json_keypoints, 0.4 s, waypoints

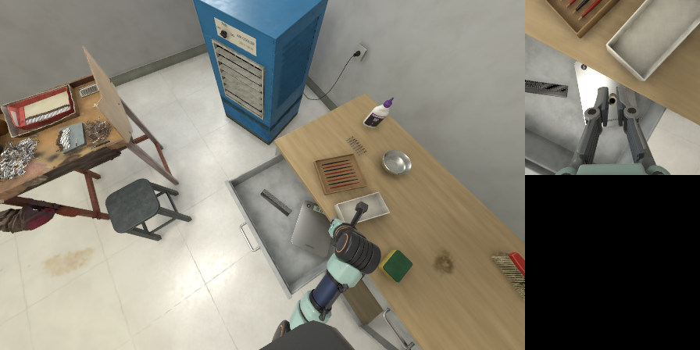R 200 -294 222, 24 -36 -90, -82 -58 1, 10. Base. Camera 251 -24 868, 33 -15 -93, -43 -90 0
{"arm": {"points": [170.5, -251.1, 330.1, 212.0, -285.5, 221.9, 187.7, -302.7, 222.1]}, "base": [0.0, 0.0, 0.000]}

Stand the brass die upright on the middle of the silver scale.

{"arm": {"points": [175.5, -211.6, 253.0, 216.0, -245.0, 144.6, 199.8, -258.3, 144.6]}}
